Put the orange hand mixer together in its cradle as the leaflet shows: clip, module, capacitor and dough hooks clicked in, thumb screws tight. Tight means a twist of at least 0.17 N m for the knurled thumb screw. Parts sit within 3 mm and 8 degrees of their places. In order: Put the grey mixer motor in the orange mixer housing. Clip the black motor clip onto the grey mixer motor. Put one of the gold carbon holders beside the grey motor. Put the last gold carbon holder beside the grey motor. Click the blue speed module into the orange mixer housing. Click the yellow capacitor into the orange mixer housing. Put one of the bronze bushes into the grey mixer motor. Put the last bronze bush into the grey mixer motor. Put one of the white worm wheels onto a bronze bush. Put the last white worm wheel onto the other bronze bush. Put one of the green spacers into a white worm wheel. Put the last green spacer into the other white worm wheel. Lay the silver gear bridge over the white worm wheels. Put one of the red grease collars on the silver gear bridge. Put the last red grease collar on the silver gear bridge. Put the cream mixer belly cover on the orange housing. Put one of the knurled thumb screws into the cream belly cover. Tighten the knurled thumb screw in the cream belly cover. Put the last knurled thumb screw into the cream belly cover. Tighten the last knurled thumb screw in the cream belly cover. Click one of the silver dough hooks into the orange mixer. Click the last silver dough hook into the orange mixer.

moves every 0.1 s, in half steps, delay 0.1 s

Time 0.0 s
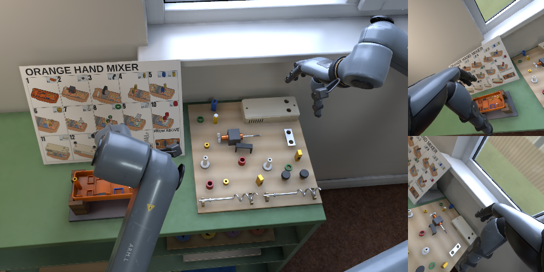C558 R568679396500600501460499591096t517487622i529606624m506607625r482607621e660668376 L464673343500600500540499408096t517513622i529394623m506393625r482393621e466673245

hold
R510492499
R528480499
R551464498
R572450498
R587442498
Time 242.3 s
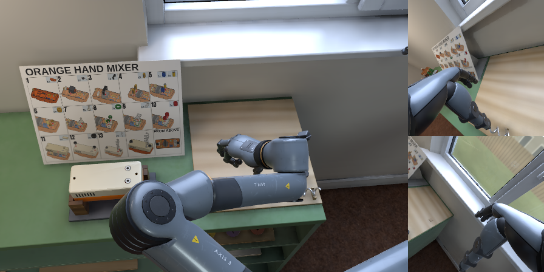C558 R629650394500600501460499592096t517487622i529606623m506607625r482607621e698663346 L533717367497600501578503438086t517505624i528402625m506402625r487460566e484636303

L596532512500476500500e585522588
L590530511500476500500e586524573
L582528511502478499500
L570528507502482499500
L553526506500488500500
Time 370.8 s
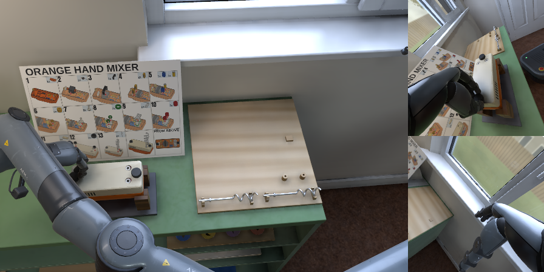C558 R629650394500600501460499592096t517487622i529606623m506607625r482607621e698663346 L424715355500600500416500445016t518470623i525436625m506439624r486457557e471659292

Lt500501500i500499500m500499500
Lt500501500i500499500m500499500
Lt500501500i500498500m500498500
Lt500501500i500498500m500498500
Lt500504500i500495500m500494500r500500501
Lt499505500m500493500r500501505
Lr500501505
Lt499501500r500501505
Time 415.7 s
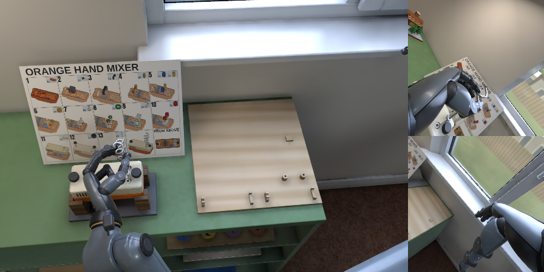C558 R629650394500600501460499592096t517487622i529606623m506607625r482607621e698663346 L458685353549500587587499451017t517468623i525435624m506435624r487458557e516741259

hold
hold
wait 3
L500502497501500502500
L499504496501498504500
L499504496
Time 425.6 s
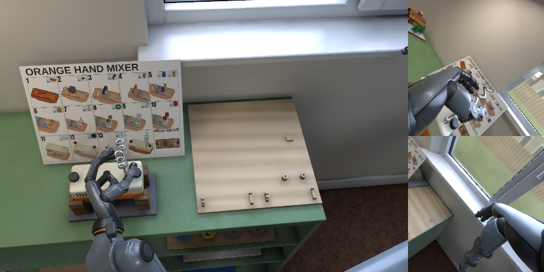C558 R629650394500600501460499592096t517487622i529606623m506607625r482607621e698663346 L458691352548500588588500452045t517484623i526423625m506422625r487460563e518741253

hold
L496500493r500500501
L488500481r500500501
L482500468
L478500460
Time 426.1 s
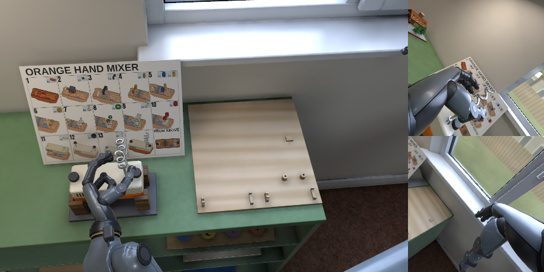C558 R629650394500600501460499592096t517487622i529606623m506607625r482607621e698663346 L456691349548500588588500452046t517485623i526422625m506422625r487460566e517741252

L477496456
L476490455
L473484452
L469478447
L472476453
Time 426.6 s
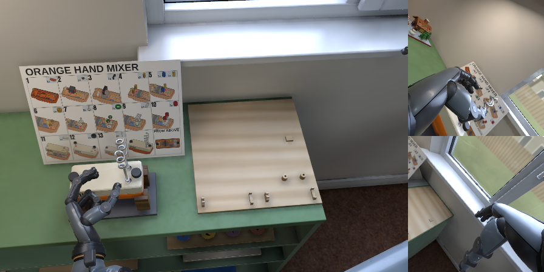C558 R629650394500600501460499592096t517487622i529606623m506607625r482607621e698663346 L449689337548500588588500452046t517485623i526422625m506422625r487460567e515739246

L480480465
L489488478
hold
L499498498
hold
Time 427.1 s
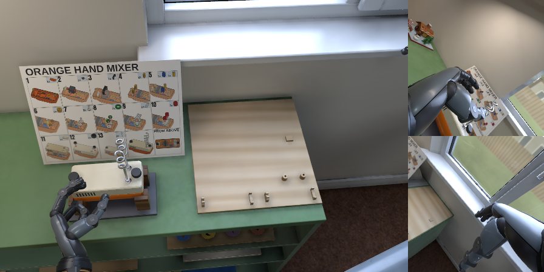C558 R629650394500600501460499592096t517487622i529606623m506607625r482607621e698663347 L445685330548500588588500452046t517485623i526422625m506422625r487460567e511737243

hold
hold
hold
hold
hold
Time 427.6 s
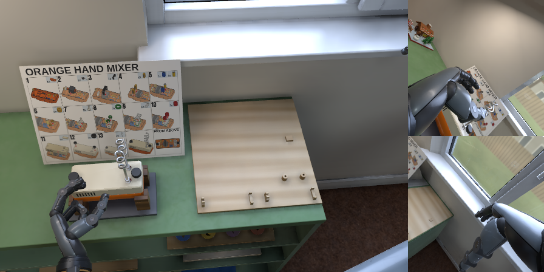C558 R629650394500600501460499592096t517487622i529606623m506607625r482607621e698663346 L445685330548500588588500452046t517485623i526422625m506422625r487460567e511737243

hold
hold
hold
hold
hold
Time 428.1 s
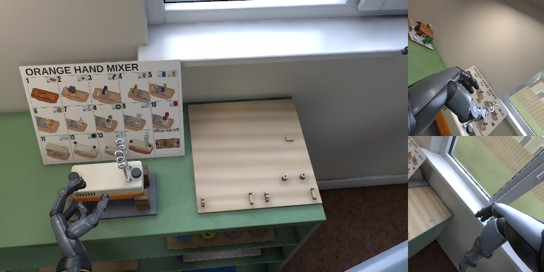C558 R629650394500600501460499592096t517487622i529606623m506607625r482607621e698663346 L445685330548500588588500452046t517485623i526422625m506422625r487460567e511737243

done
